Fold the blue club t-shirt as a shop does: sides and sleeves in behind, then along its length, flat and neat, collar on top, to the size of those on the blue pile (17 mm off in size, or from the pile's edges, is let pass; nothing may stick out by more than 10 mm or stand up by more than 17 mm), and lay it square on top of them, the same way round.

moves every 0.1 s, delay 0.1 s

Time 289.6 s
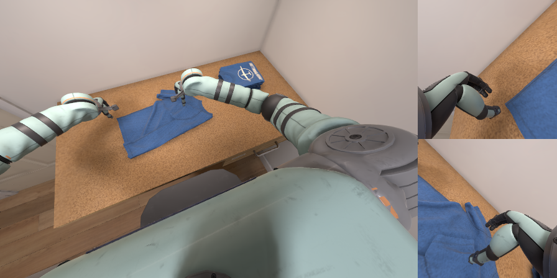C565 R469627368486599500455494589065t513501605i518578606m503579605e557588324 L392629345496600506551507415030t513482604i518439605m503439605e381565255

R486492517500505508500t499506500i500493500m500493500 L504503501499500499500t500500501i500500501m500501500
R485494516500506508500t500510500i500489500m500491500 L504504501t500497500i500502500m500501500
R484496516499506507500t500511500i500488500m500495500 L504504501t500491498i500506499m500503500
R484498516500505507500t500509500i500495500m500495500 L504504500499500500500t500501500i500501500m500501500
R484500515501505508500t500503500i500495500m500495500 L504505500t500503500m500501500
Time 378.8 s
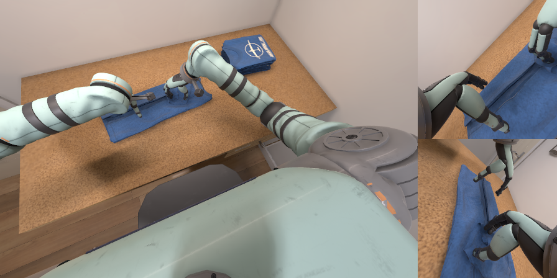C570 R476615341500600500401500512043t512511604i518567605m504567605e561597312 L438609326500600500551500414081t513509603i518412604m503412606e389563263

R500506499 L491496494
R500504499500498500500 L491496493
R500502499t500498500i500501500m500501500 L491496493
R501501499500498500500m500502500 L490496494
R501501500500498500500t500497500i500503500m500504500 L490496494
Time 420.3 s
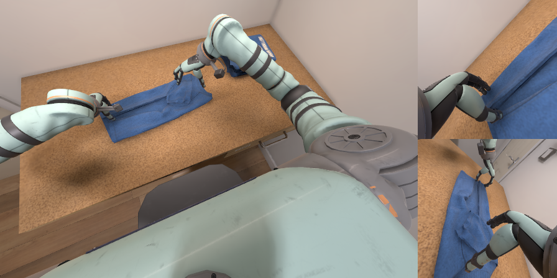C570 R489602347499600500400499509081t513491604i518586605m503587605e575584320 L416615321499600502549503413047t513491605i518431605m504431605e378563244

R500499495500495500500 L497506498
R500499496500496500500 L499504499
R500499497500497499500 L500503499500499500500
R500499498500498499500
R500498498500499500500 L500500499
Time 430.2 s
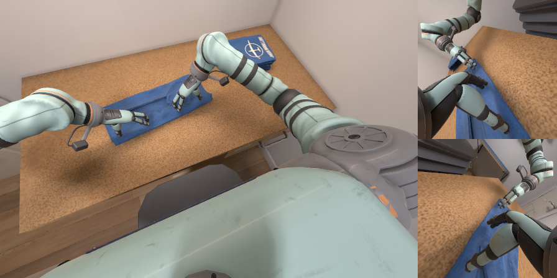C570 R487612332500600500416500446081t513491604i518587605m504588606e570588319 L442612304500600500413500450081t513510603i518412605m504411605e374550241

R490503492 L511504505500499500500
R491506493500501500500 L510506504
R493509494500501500500 L508508503501499500500
R495510496 L507510502501499500500
R497509497 L505510501500499500500
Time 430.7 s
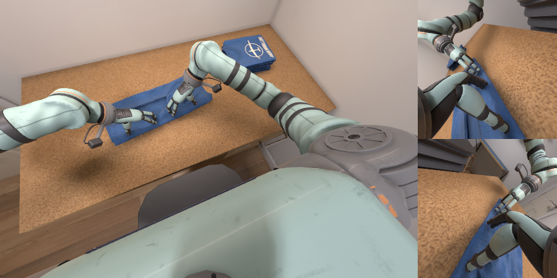C570 R482616328500600499415499448081t513491604i518587605m504588606e566591317 L447616307501600500414501448081t513510603i518412605m504411605e376554246

R498508497501501500500 L503508501500499500500
R499506498 L501505500
R500504499 L501503499
hold
Lt500499500m499500500
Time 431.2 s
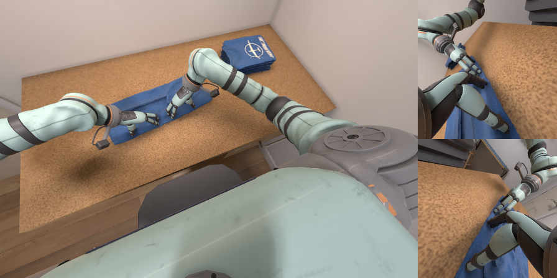C570 R481619328499600500414499449081t513491604i518588605m504588605e565593316 L448619308501600500415501447081t513510603i518412605m504412605e377557247

R501499500m500501500
R501498499 L500498500
R500496499t500501500 L500495500i499500500
R500492500 L500492500
R500489501 L500490500
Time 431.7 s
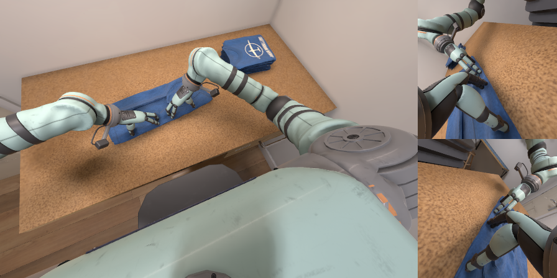C570 R481618328499600500414500449081t513491604i518588605m504588606e565593316 L448618308501600500415501447081t513509603i518412605m503412605e377557247

R499488502t500499500 L499488501
R498487504 L498486504i501500500
R497486505 L497486506m501500500
R495486508e491494506 L495487508
R494488510 L494488510
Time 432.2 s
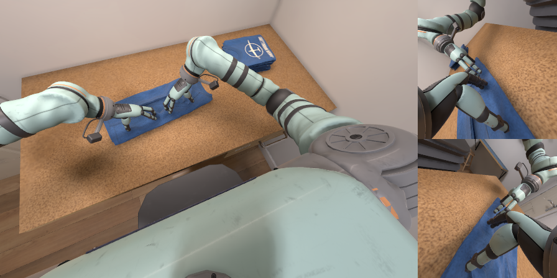C570 R480612330500600500414500449081t513490604i518588605m504588605e564589319 L446612311501600500415501447081t513509603i518412605m503411605e377553248

R493489512 L493490512500501500500
R492491514 L491491515
R490493516 L490492517
R489494519 L489494518
R488495521500499500500 L488496521
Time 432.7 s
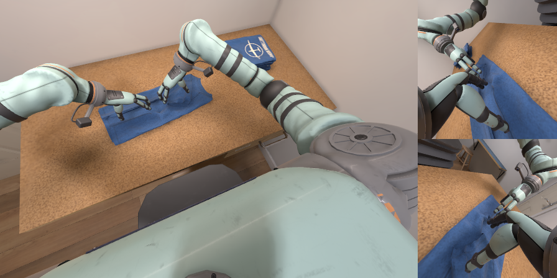C570 R475608338500600500414500449081t513490604i518588605m504588605e558584323 L441608319501600500414501448081t513509603i518413605m504411605e378551250

R487496522 L487497523
R486498523 L486498524
R486500525 L486500525
R487500524 L486501523
R488500521 L487501521500501501500
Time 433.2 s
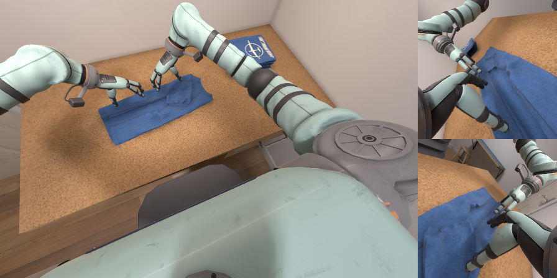C570 R467607352500600499415499448081t513490604i518588605m504588605e546578326 L433607332501600500414501448081t513509603i518413605m504411605e382552256

R490501517 L490501518
R492501513 L492500514
R495500508 L495499509
R498499505 L497499505
hold
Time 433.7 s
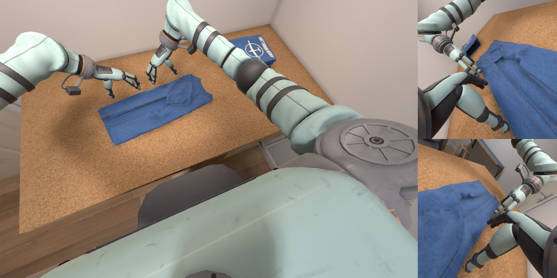C570 R462609360500600499415499448081t513490604i518588605m504588605e536572327 L428608341501600500414500449081t513509603i518413605m504411605e386555262

hold
R501498499
L501499499
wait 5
R502499499 L501500499
R502501499 L501502499
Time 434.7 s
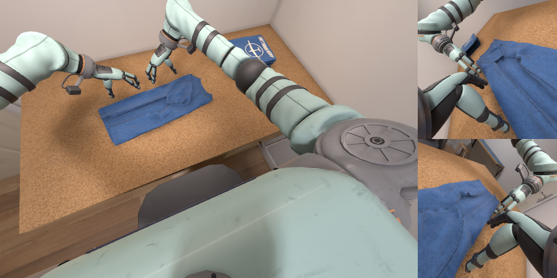C570 R462609360500600500415500448081t513490604i518588605m504588605e535572327 L428609341500600500414500449081t513509603i518413605m504411605e386555262

R502505499 L502504499
R502507499 L502507500
R502509499 L502509500e504504504
R502510499 L502510499
R502510499 L502510499
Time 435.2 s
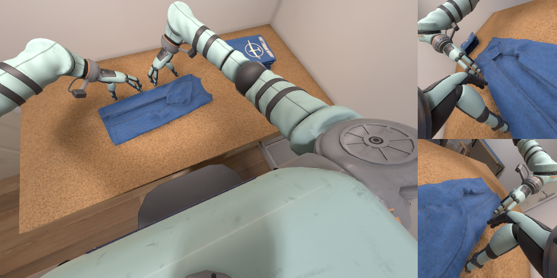C570 R463613361500600499415500448081t513490604i518588605m504588605e535573327 L428613341501600500414500449081t513509603i518413605m504411605e387556263

R502510499500499500500 L502510500501501500500
R502509499 L502510500
R502507499 L502508499500500500500
R502505499 L502505499
R502503499 L502503499
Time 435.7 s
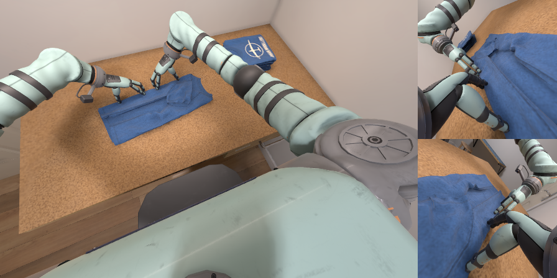C570 R463619361500600499415499447081t513490604i518588605m504588605e534575325 L429619342501600500414501450081t513509603i518412605m504411605e389560263

hold
L501500499
R501497500t500506501i500495501m500498500 L501499499i500499500
R501495500500499500500t500515503i500490502m500495500 L501497499
R501491499500498501500t500531503i500479503m500488500 L501494499500501500500
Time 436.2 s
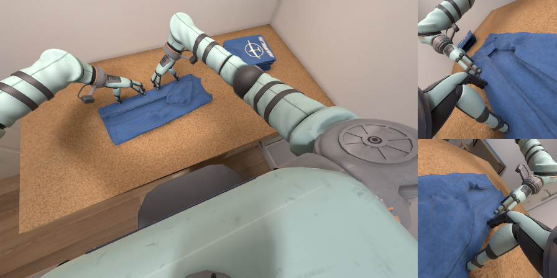C570 R463619361500600499415499447080t513494604i518585605m503587605e534575325 L429619342501600500414501449081t513509603i518412605m504411605e389560264

R501488498501497501500t501540499i499473501m500484500 L501490498
R502485497500497500500t502534495i499477499m500487500 L500487496
R503484497500496500500t502527490i500477493m500484498 L500485494500501500500
R503485496500495500500t499492499i501498498m500484500 L500486492
R504487496500496500500t498483502i501506500m500490500 L499488491500501500500
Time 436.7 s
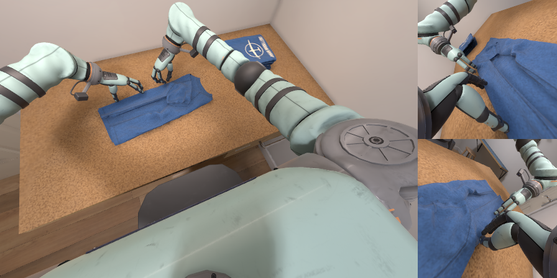C570 R464613360499600500419499442005t514540601i517550604m503565605e534573327 L429614340501600500413501451081t513509603i518412605m504411605e387558262

R505490496500496500500t499477504i500514502m500501501 L499490490500501500500
R505492495500495500500t500490501i500505501m500501500 L500493489500502500500
R505495495500495500500t500491500i500507500m500506500 L499496488
R505497495500495500500t500498500i500501500m500501500 L499498488500501500500
R505500495499495500500t500495500i500504500m500504500 L499500488500501500500
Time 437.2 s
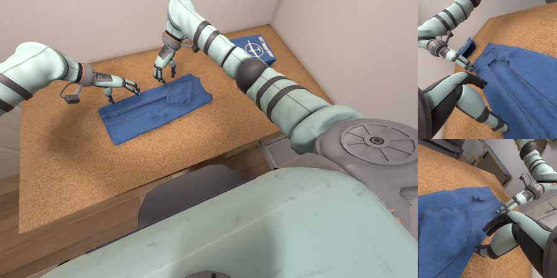C570 R466609359499600500424499435034t513517604i518563605m503563605e536572327 L428611334501600501412501453081t513509603i518412605m504411605e384555258

R505503495499496500500t500498500i500501500m500501500 L499503488
R504506495500496500500i500501500m500501500 L499506489500501500500
R504508496500495500500 L500507491500502500500
R504511496500495500500 L500509492
R503512497500496500500 L500511493
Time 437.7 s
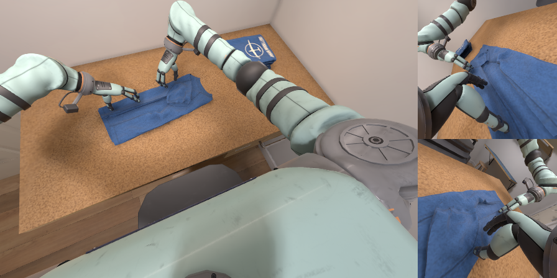C570 R468613357499600499431499428037t513514604i518564605m503564605e536573327 L427614329501600501411501455081t513509603i518412605m504411605e381557254

R503511498500497500500 L500510496500501500500
R502509498500497500500 L501508498e503503503
R501506498 L501505498
R501503499 L501503499i500501500
hold
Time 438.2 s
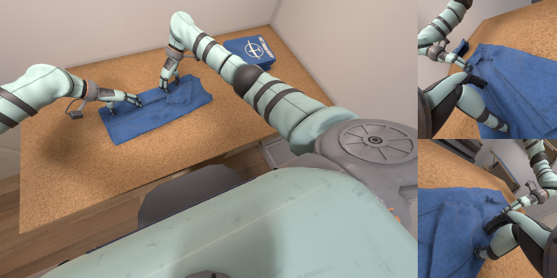C570 R468619356499600498434498425037t513514604i518564605m503564605e534574326 L427619328501600501410501456081t513509603i518411604m504411605e381559253

R501500499501499500500i500501500 Lm500501500
hold
R501499499500500500500m500501500
Li500501501m500501501
hold
Li500502501
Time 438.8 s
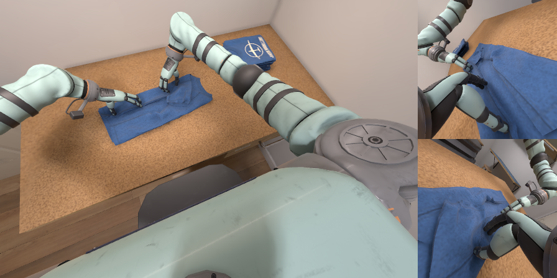C570 R468619356499600499435498424037t513514604i517564605m503564605e533574326 L427619328501600501410501456081t512509603i518411604m504412605e381559253

Lt501499500i500503500
R501498499i501502500m500501500 L500499499499501501500
R501496499500501500500 L501497499t501496501i500503501m500503501
R502493499500502500500 L502493499500502500500i500502501m500504500
R502490499500503500500 L502489498500503500500t500495502i500504501m500503500
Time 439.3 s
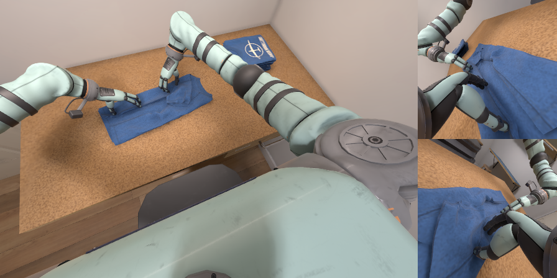C570 R468618356499600499434498425038t513514604i518565605m503565605e534574326 L427619328501600500410501457081t513508604i518414605m504413606e381559253

R502487498500504500500i500499500m500499500 L505486498500504501500i500503500m500504499
R502486497500505500500i499500500m500501500 L508484498500504500500t500488502i500505501m500502500
R504486497500505500500t500506500i499496500m500498500 L511483497500505500500t500474500i499513502m500506500
R504487496500505500500t500501500i499500500m500500501 L513485497500506500500t500502499i500500499m500502500
R505489495500506501500t500504500i500497500m500498500 L516488496500506500500t500506498i500499499m500505500
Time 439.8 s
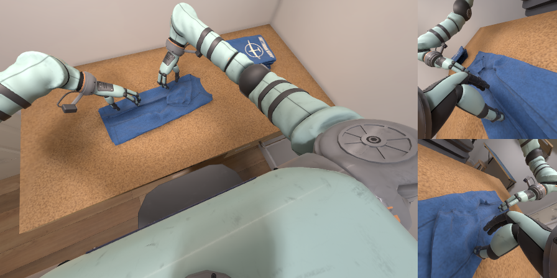C570 R469612355499600499428499431035t513517604i518564605m503564605e538575327 L431611327501600500406501465054t513489606i517425607m504419605e381556254

R505492495500506501500t500498500i501500500m500499500 L518489496500506500500t500507498i500498498m500505500
R505494495500506500500 L520492495500506500500t500501499i500502499m500505500
R505496494500506500500t500498500 L521495495500506500500t500496500i500505500m500505500
R506498494500506500500 L520498495500506500500t500495500i500505500m500505500
R506500495500505500500i499500500 L520501495500506500500t500493500i500508500m500507500
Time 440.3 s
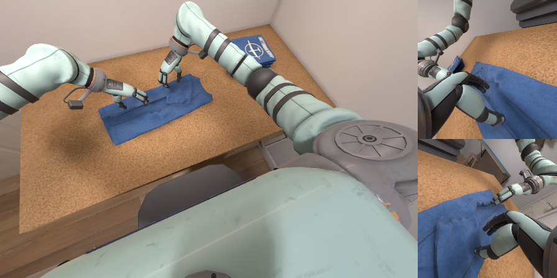C570 R472609353499600500420499440035t513515604i518563605m503563605e545577327 L441608325501600500403501476057t513496605i517426605m504426605e383554258

R505503495499505500500 L520504495500506499500t500491500i500505500
R504505495499506500500 L518506495500506499500t499496500i500505500m500505500
R504507495500506500500 L516508496500506500500t499496500i500505500m500505500
R504509496500506500500 L515511496500506500500t500497500i500503500m500502500
R503511497500505500500e502512492 L511513497500505500500t501484497i500510498m500505498
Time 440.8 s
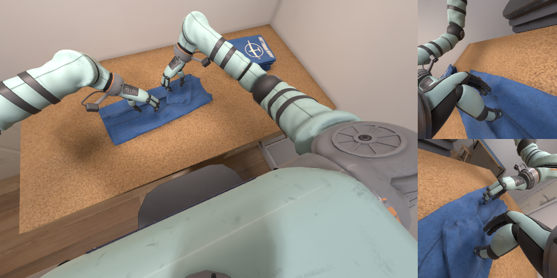C570 R474612351499600499414499449035t513515604i517563605m503563605e551582325 L451612323501600500401501488041t513488605i517434605m504435605e387557262

R502511497500504500500 L508512498500505500500t500499500i500501500m500501500
R501510497500504500500 L505511498500504500500
R501508498501503500500 L503510498500503500500
R501505499500502500500 L501507498
R501502499 L501503499500501500500
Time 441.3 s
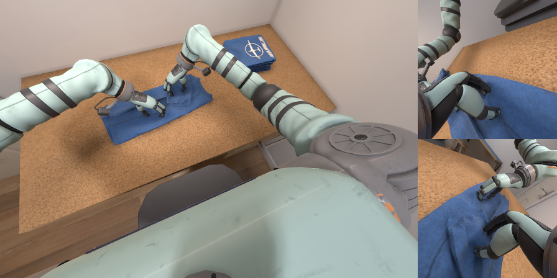C570 R475618350499600499410499455035t513515604i517563605m503563605e553587321 L454619322501600500400501495036t513485605i517437605m504436605e391562265

R501501499500501500500 Li501499500
R500500500 Li501498500
R500494500t501500500i501499500m500499500 L500495499
R501488499 L500489499
R501485499 L500485500
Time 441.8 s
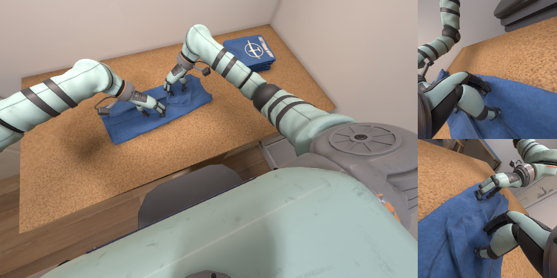C570 R474617350499600499410499457035t513516604i518563605m503563605e553587321 L454618322501600500400501496037t513486605i518436605m504436605e391563265

R500484499 L501484499
R500484498 L501484498i500501500e498489502
R501484498i499500500 L500484499
R501485499 L500485499
R500486500 L500486499
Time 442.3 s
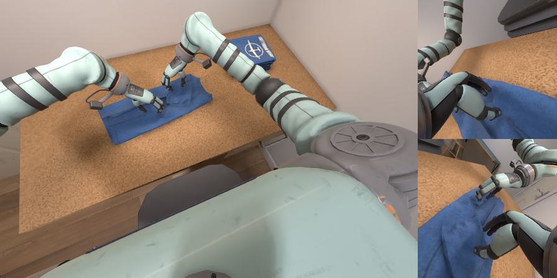C570 R475609350499600499410499457034t513516604i518563605m503562605e554583324 L454610322501600500400501496037t513486605i518436605m504436605e389557265

R500491500 L500490499
R500496499
hold
hold
R501498498 L499499499
R501498497 L497499499
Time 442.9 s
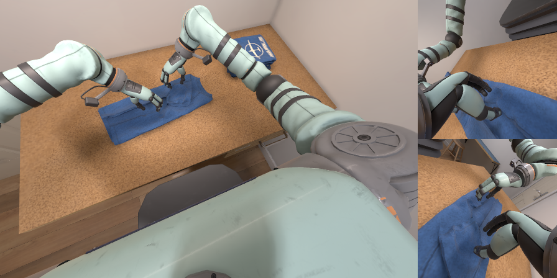C570 R474606350499600499410499457034t513516604i517563605m503562605e554581325 L454607322501600500400501496037t513486605i518436605m504436605e389555265

R500498495 L494498500501499500500
R500497493 L492498500501498500500
R500497491500499500500 L489498499500498500500
R500497490m500501500 L485498499500497499500
R499497488 L482498500500496499500
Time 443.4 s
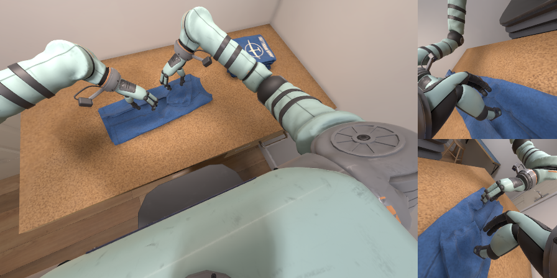C570 R474606347499600499410499456034t513516604i517563605m503562605e555582325 L449606322502600500400502493037t513486605i518436605m504436605e387555263

R498497485501499499500 L480497500500496500500
R496496483 L478497500500496500500
R494496482i500501500 L476498500500495499500
R492498480500499500500 L475499500500494499500
R490498479 L476499501501494500500
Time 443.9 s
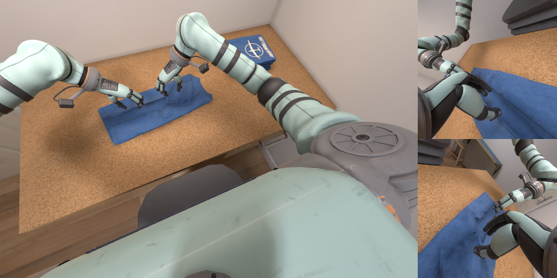C570 R472605338500600500411500455035t513516604i517563605m503563605e555583324 L437606323504600500401504484037t513486605i518436605m504436605e383554257

R488498479500499499500 L477499500501494500500
R486499479t500499500e486504497 L477499500500494500500t500499500
R484499479500499499500e484505496 L478500501500495499500
R482500478 L479500500500495499500
R480500478500499500500 L481500500500494500500
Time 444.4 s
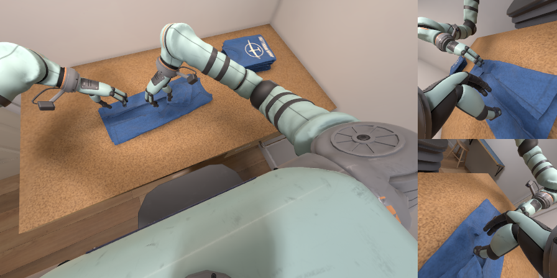C570 R464605327502600501412502453036t513515604i517564605m503563605e550585323 L424606324505600502404505474037t513485605i518436605m504436605e379554251

R479501478501498500500 L482501500500494500500
R477502478 L483502500500494500500
R475502477500499500500 L484502500501494500500e498499496
R473503477 L485502500501494499500
R471503477500499500500m500501500 L486502500500495499500
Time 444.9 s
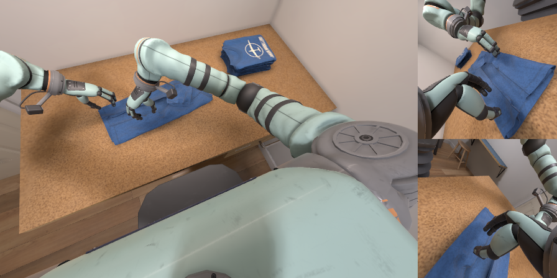C570 R451607315503600501413503451036t513515604i517564605m503563605e538586320 L414608324505600503407506463037t513485605i518436605m504436605e377554247

R470504477501499499500e471494494 L487503500500495500500
R470504478e473486499 L489503500500494500500
R471503480e475485499 L491502500500495499500
R474503482500499501500e475490494 L493502500501496500500
R477503484e477495490 L495502500501496500500
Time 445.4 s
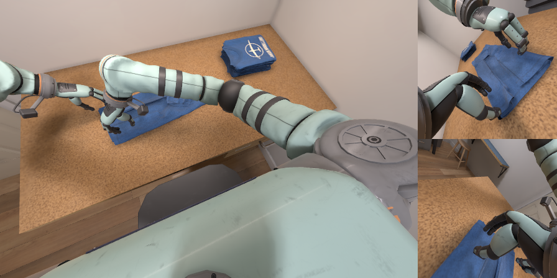C570 R434610303504600502414505450036t513515604i517564605m503564605e523580318 L407610325507600503412508454037t513485605i518436605m504436605e376555244

R480502487t500499500i500501500e479496488 L496501499500497500500
R485501490500500500500e483497489 L497501499500498500500
R488501492 L498501500500498500500t500499500
R492501494 Li500501500m500501500
R496499496 L500499500500499500500
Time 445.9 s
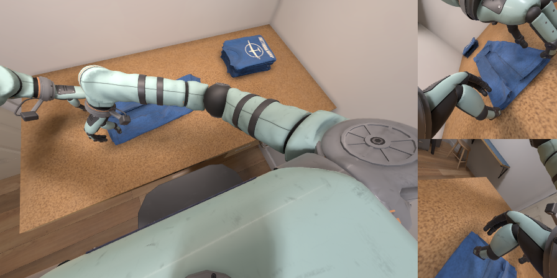C570 R424612297505600502414505449037t513514604i517564605m503564605e513578312 L404612325507600504414508449036t513485605i518436605m504436605e376556243

hold
R501498499
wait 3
L502498499
R502499500
L502498499
hold
hold
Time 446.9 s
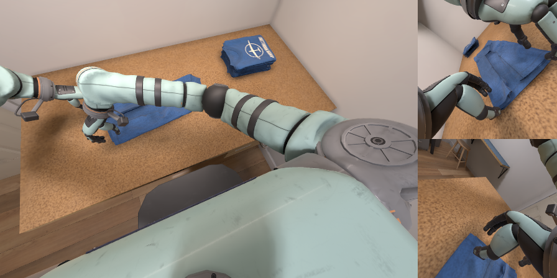C570 R423612297504600502414505449037t513514604i517564605m503564605e512578311 L404612325507600504414508449035t513484605i518437605m504437605e376556243

R501499499 L501499499
R501500499 L501500500
R502502500 L502502500
R502504500 L502504499
R502506499 L501506499
R502506499 L501506499
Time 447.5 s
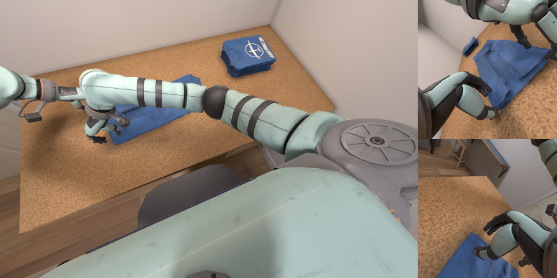C570 R423614297504600502414505449037t513514604i517564605m503564605e512579311 L405614325507600504414508449035t513484605i518437605m504437605e376557243

R502506500 L502506499
R502506500 L502506500
R502505499 L502505500
R502504499 L502504500
R501503499 L501503499
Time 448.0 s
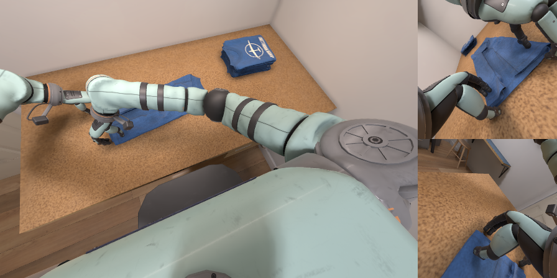C570 R424618297504600502414505449037t513514604i517564605m503564605e513581310 L405619325507600504414508449035t513484605i518437605m504437605e377559243

R501501499 L501501499
hold
R501499500
hold
Li499500500
hold
R502499500
R502500500 Lm499501500
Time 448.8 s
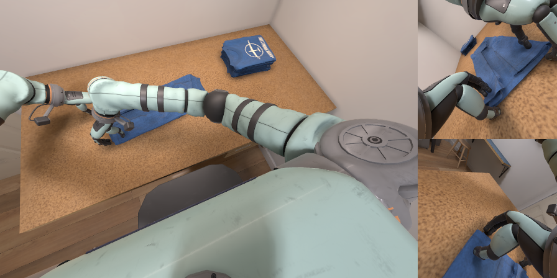C570 R423619297504600502414505449038t513514604i517564605m503564605e513582310 L405619325507600504414508449035t513484605i517437605m504437605e377560244

L501501499i500501501
R501500499
hold
R501500500t500502500i500498500m500498500 L501500500t500498500i501502500m500502500
R502500501t501508499i500495499m500497499 Lt501494499i500506499m501502500
R503500501t501518497i500489498m500494499 L502501500t501487498i500510498m501504499
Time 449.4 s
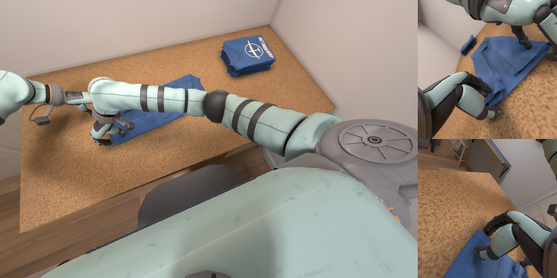C570 R423620297504600502414505449036t513515604i517564605m503563605e513582310 L405619326507600504414508449034t513484605i518438606m503438605e377560244

R503500501t502529491i500482495m500491497 L503500500t502476493i499517495m501508497
R503500500t504536484i499477492m500487496 L503500500t503468487i499523492m500512496
R503499500i499482493m500488496 L502500500t503472486i500521491m500512496
R503499500t503519491m500491498 L502499500t503480490i500517493m500509498
R503500501i501485495 L503500501t503481491
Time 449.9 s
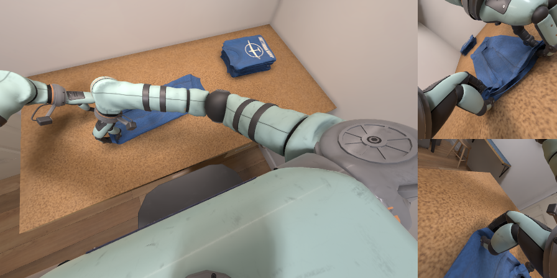C570 R425620298504600502414505449001t513536599i515550602m503550602e514582310 L406620326507600504414508449001t513464600i515451603m504450602e377560244

R503500501t504520490i502483494m501493499 L504500501t504479489i502519492m500507499
R504500501 L504500501t503479489i501519492
R504501502t503522488i500481492m501491497 Lt503478488i501520491m500507497
R504501502t502522488 L503501501m500507497
R504500502t502523487i497480491m500490496 L504501501t504476487i501521490m501508497
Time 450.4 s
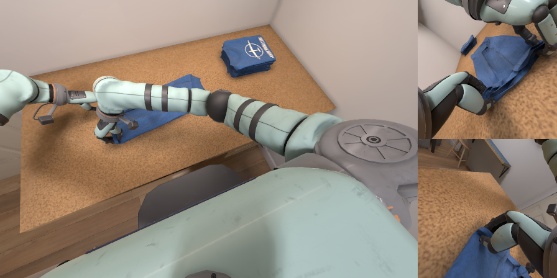C570 R426620298504600502414504449000t514537601i518550604m504549603e515583311 L406620327507600504414508449000t514464601i516452604m503452603e378561245

Rt504526485i500478490m500489496 L504500501t504473485i500523489m501509497
R503501502t504526484i500477489 L504501501t503472484i499523488m501509496
R504501501t503528484m500489495 L504501500t504471483i499524488m500509496
R504501502t504528483i499477488m500489494 L504500500i499524487m500510495
R503501502i499476488
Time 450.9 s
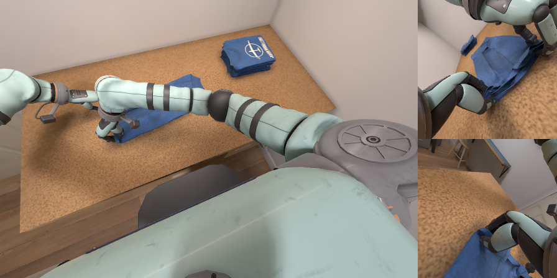C570 R427620299504600502414504449000t514537602i517549605m504548604e516583312 L407619327507600504414508449000t515465602i518453605m504453603e378561246

Rt504528482m501488494 Lt503470482i498525487
hold
hold
R502500500t503529482 Lt503469481i498525486m501510495
hold
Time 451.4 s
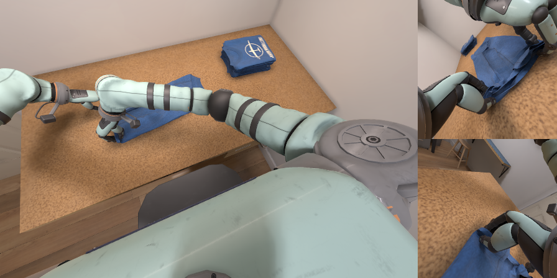C570 R427620299504600502414504449000t515536602i519549605m506548604e516583312 L408619327507600504414508449000t515465602i518453605m504454603e378561246

Ri498476487
hold
Ri498475487
hold
R502501501
R502500501 L502500500
R502499501 L502499500
R502497501 L502496500
R502494500 L502493500
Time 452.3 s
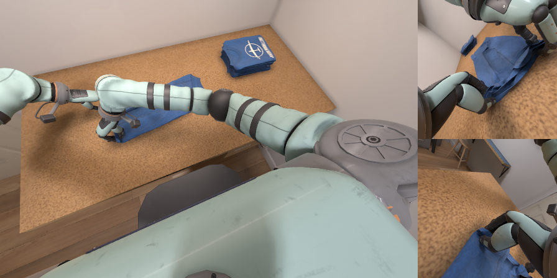C570 R427620299504600502414505449000t515536602i518549605m506548604e516583312 L408619327507600504414508449000t515465602i518453605m505454604e378560246

R502490500 L503489500m499510495
R503486500m498488494 L503486500i498526486
R504484500 L503484500
R504483501t504530481m500488494 L504482501t503468481
R505481502500499501500 L505481502500500501500t503468480i498526485
